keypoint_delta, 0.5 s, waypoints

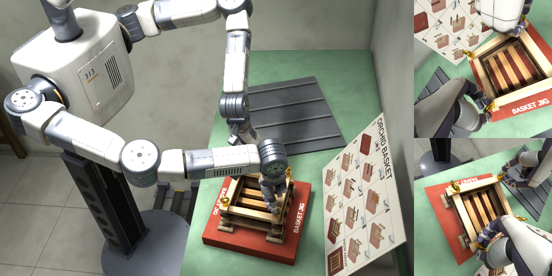R 62 1019 722, 14 88 -45, -13 46 88, 9, tips 15 35 124, 23 61 125, 6 57 124, -10 41 63, -22 40 57. L -21 1019 922, -45 88 13, -88 -46 10, 11, tips 15 -34 124, 23 -60 125, 6 -59 124, -10 -42 58, -22 -41 52. Base. Camera 1198, -9 70 71, 99 12 0

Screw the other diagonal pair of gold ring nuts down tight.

R464474447607495611550504578t500496500i501503501m500507502r500499503l500500502 L476474559545496352524502414t500502499i500497501m500496501r500503504l501501503 B500499500
